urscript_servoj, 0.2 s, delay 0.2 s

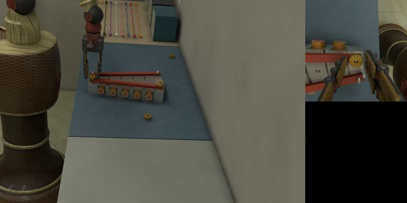R joints 24 -3 41 113 0 28 -117, 393 -157 101, 0 0 -100, -100 -5 0, 40. Torso joints 280. Base. Camera 657 -1738 935, 1 86 -51, 99 4 10
servoj([0.4118, -0.0484, 0.7171, 1.9796, 0.0051, 0.4937, -2.0388])
rq_move(178)
set_torso([0.280])
set_base([0.000, 0.000, 0.0000])

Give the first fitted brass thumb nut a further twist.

servoj([0.4126, -0.0398, 0.7234, 1.9766, 0.0060, 0.4825, -2.0404])
rq_move(218)
set_base([0.000, 0.000, 0.0002])
